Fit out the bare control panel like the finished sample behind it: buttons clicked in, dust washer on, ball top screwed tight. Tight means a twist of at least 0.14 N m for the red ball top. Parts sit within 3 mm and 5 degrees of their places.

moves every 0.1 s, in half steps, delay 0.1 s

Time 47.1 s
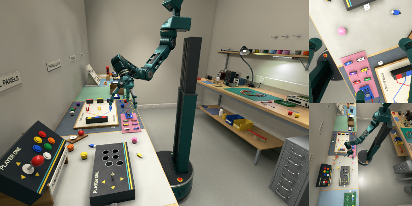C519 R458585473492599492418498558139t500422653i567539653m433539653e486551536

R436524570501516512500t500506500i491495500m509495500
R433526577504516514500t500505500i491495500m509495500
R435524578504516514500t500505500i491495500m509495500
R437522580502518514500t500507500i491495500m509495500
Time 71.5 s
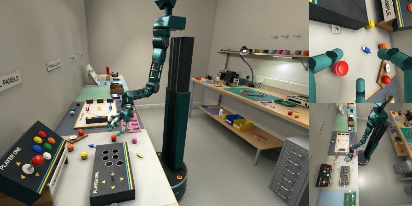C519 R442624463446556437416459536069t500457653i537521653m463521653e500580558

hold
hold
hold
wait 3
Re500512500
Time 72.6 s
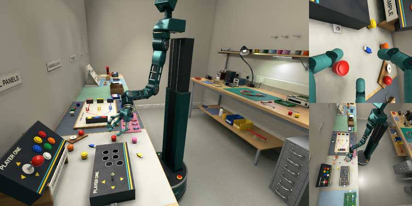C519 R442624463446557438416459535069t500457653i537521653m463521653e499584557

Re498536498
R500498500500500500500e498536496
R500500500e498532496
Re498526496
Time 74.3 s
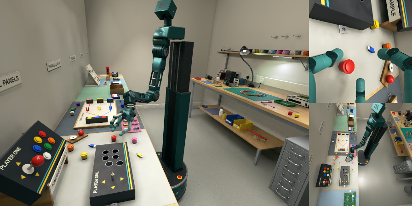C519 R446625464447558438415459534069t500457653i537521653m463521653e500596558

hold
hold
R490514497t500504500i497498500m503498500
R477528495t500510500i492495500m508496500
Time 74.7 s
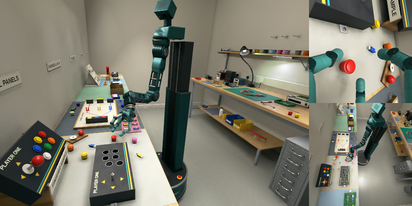C519 R445626464447558438415459534069t500457653i537521653m463521653e501596558

R479536496t500513500i489494500m511494500
R490536499t500514499i489493499m511494499
R496524500t500507499i494497499m510494499
Rt500506500i495497500m505497500
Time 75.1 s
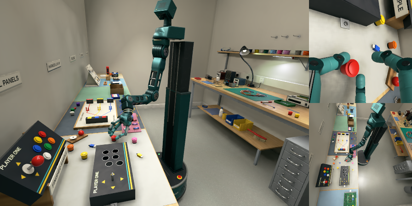C519 R442633463447558438415460534042t500472653i526515653m474515652e499596557

Rt500501500i496498500m501500500
Rt500504498i495497498m504498498
Rt500508497i491495496m510494496
Rt500511496i489494494m514492494
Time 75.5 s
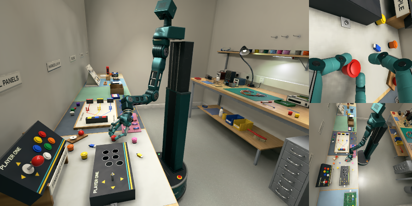C519 R442633464447558438415459534035t500474652i521512651m476514652e499596557

hold
Rt500511496i494497497m514492494
R500498500i497498499
R500484498i499499500
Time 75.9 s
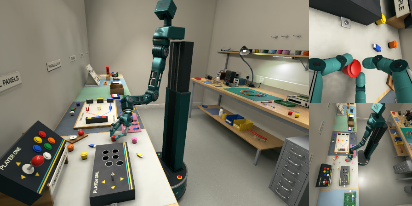C519 R442633464447558438415459534026t500475652i511506646m477513652e499596557

R499464494498498500500
R499450478498496500500
R499444458500494500500
R500446436500494500500
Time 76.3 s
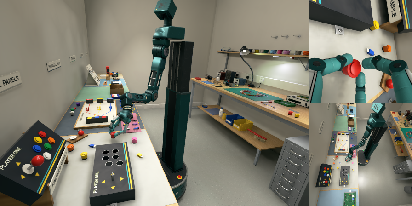C519 R442625460448557436415460533025t500475652i510506647m477513652e498595555

R501456421500492500500
R502466413500492500500
R501474411500492500500
R501482409500492500500
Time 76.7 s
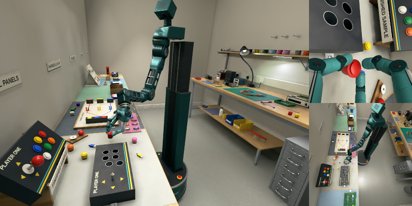C519 R442616443452557434413459528025t500475652i510506647m477513652e491590542

R501490411500492500500
R502496417500492500500
R501504427498494500500
R502512447498496500500
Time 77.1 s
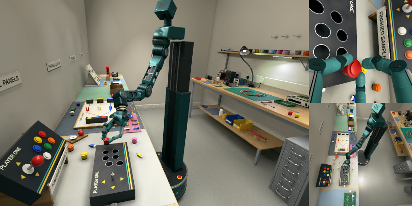C519 R442615424456557431412459523025t500475652i510506647m477513652e486579526

R502516468500496500500
R500510486
hold
R500500502
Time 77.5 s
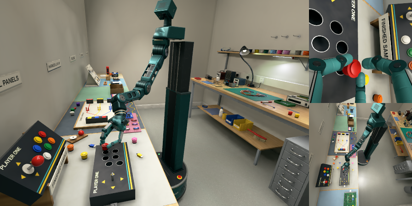C519 R443617417457557430411459521025t500475652i510506647m477513652e483572519

hold
R500502500
R502510500
R502520500
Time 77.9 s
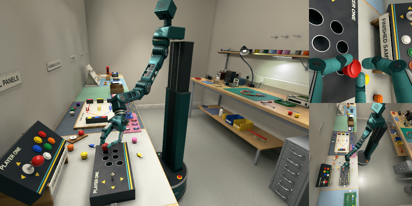C519 R443618417457557430411459521025t500475652i510506647m477513652e483572519

R502526502
R500524502
R500514500
R500504500
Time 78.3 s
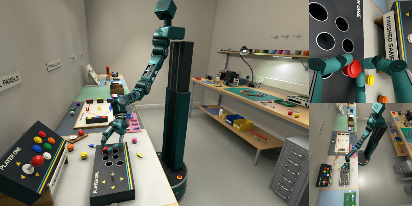C519 R443623417457557430411459521025t500475652i510506647m477513652e483572519

hold
hold
R500504500t500505498m507496497
R500508500t500501500m501500500
R500508500t500499500i501501500m499500500
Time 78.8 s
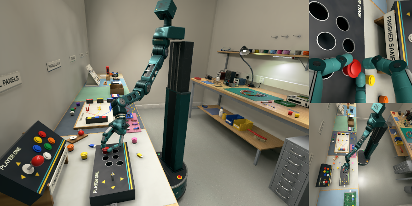C519 R443623417457557430411459521025t500475652i510506647m477513652e483571519

R500508500t500499500i502501500m499501500
Rt500498499i503502500m499501499
Rt500497500m498501500
Rt500495500i510506503m496502500
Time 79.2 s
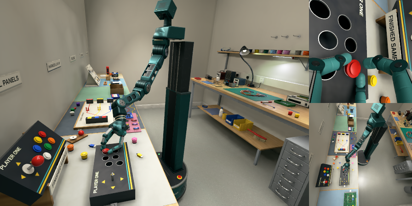C519 R443625417457557430411459521030t500473652i512507646m475515652e483571518

Ri511507504
Ri511506504m498501500
Ri507504503
Ri505503502
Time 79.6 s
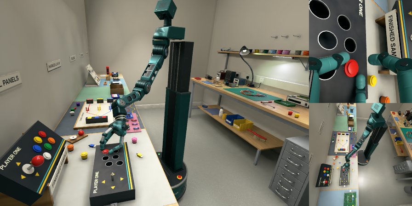C519 R443624417457557430411459521043t500469652i522513650m472516652e483571518

Rt500498501
R502502500i502501501m499500501
hold
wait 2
R500490500t500504500i496498500m505497500
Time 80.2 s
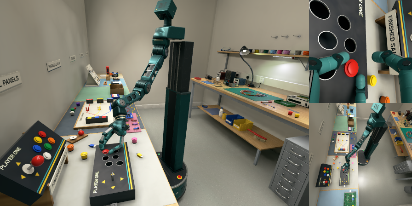C519 R443624417457557430411459521047t500469652i528516652m472516653e483571518

R500478500502500500500t500505500
R498478500504502498500i496497500m505497500
R500486500504504498500t500505500i496497500m505497500
R500494500504506498500t500505500i496498500m505497500
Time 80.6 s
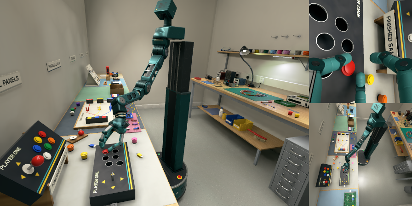C519 R443621417457559432411460522037t500473652i524514652m477513653e483571519

R500498500505504495500t500505500i496497500m505497500
R500502500505504495500t500505500i496497500m505497500
R500504500505504495500t500505500i496497500m505497500
R502508502506504497500t500505500i495497500m505497500
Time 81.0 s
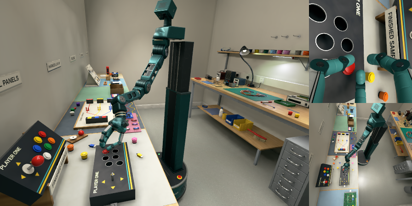C519 R443621418456563435411462523025t500480652i519511653m483510653e483570517

R500510502506504497500t500505500i495497500m505497499
R502514502t500505500i495497500m505497499
R502514502t500505500i495497500m505497500
R500520502t500505500i495497500m504498500
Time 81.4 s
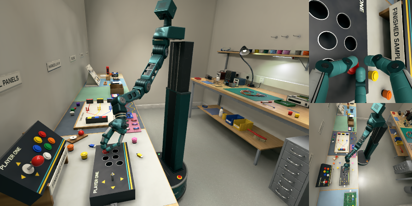C519 R444624418456565438410462524012t500486652i513508653m488507652e483568516

R500528502t500505500i495497500m504498500
R500540504t500504500i495497499m504498500
R501548506t500504501i495497500m503498501
R501550506i495497500
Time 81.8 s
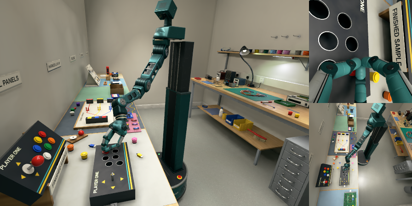C519 R444625417455563436411462525000t500492652i508505653m493504652e482567515

R501550506507502495500t500502499i495497497m503498498
Rt500507496i488493493m509495495
R501550506509500495500t500512494i484490489m515492491
Rt500512494
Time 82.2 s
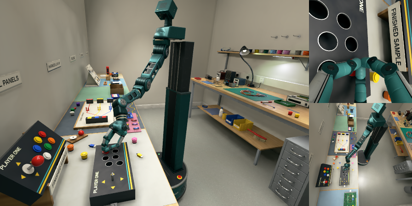C519 R443625417455562436411462526000t500493652i507504653m494504651e482566514

Ri484491490
R503544508t500511495
R503520506t500500498i495497495m503498497
R501496508t500479501i515509500m483510501
R499480512t500470501i529517500m470517501
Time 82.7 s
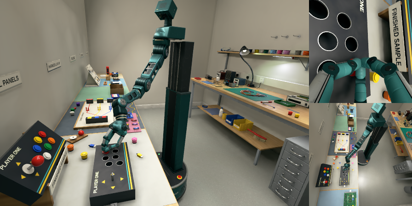C519 R443625417455563437411462525000t500494652i507504653m494503652e483567515

R497466523502502500500t500464501i529517500m471517501
R486464548500506500500t500476500i520511500
R474472572500512500500t500490499
R466484587498514502500t500499500
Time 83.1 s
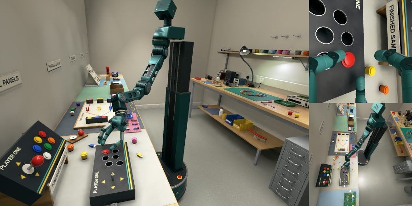C519 R442619423455566440411462526064t500458652i534520653m466520652e484573520

R459490594498516502500
R457492598500516502500
R460492600500516502500
R462494599498516502500
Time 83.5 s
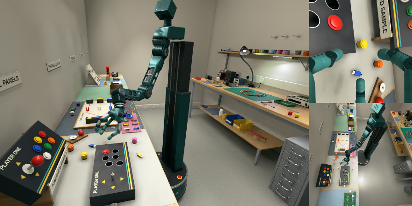C519 R434616443448565445415462536069t500457652i537521653m463521652e486584535

R460496600498518502500
R459498598500518502500
R461498597500516502500
R464500599500516502500
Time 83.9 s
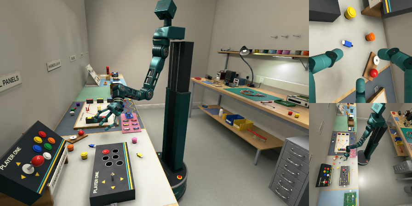C519 R425615465440564451420461546069t500457652i537521653m463521652e488591548

R464500601500516502500
R466500601500516502500
R468500601500518502500
R472502602500518502500
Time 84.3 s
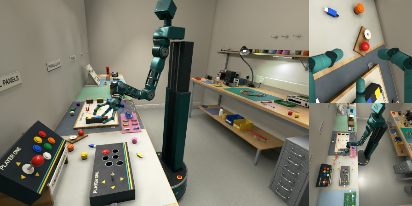C519 R417615487434563458427460555069t500457652i537521653m463521652e491595558

R474502602500516502500
R478502601500516502500
R480502603500518502500
R484502605500518502500
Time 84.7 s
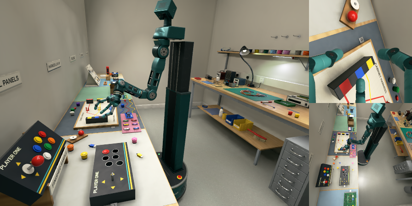C519 R411615510429562466435460564069t500457652i537521653m463521652e496597566

R488502604500516502500
R493502606500516502500
R496504605500516502500
R501504607500518502500
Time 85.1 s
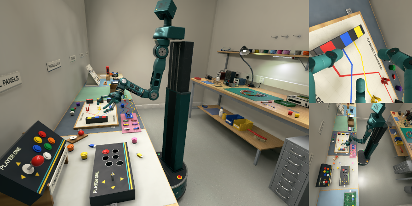C519 R408615534425561475443460572069t500457652i537521653m463521652e502598572

R507504606500518502500
R512506603500516502500
R518506603500516502500
R524506602500518502500
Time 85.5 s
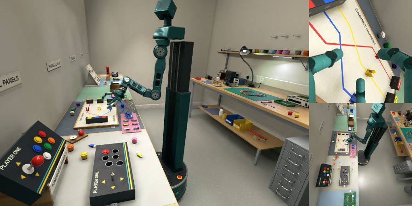C519 R409616557421560484453459578069t500457652i537521653m463521652e508599575

R528506601500518500500
R536508598500516500500
R542510598500516502500
R547512593500518502500
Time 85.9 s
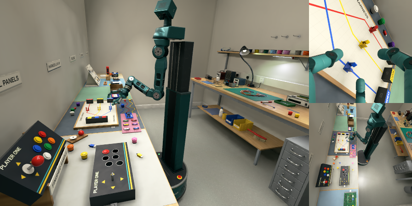C519 R416618580419559493463460584069t500457652i537521653m463521652e513599574

R553514586500518502500
R555520576500516500500
R552524564502514500500
R537526544502510500500
